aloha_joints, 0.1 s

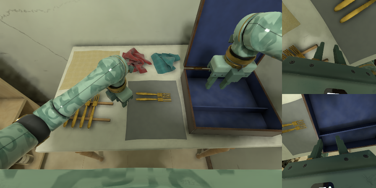R joints 68 57 -65 118 119 -121 98, 418 -268 169, 0 0 -100, -1 -100 0, 40. L joints 41 17 -52 103 92 -140 67, 417 85 48, 1 0 -100, -71 -71 -1, 29. Torso joints 344. Base. Head 0 58. Camera 133 0 566, 53 0 -85, 0 -100 0
[0.718, 0.298, -0.907, 1.794, 1.613, -2.447, 1.161, 0.26, 1.193, 1.000, -1.129, 2.055, 2.074, -2.110, 1.713, 0.37, 0.344, 0.000, 0.000, 0.000, 0.001, 1.012]

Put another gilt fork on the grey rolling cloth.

[0.694, 0.403, -0.887, 1.871, 1.655, -2.429, 1.270, 0.26, 1.193, 1.000, -1.129, 2.054, 2.074, -2.110, 1.713, 0.37, 0.344, 0.000, 0.000, 0.000, 0.001, 1.012]
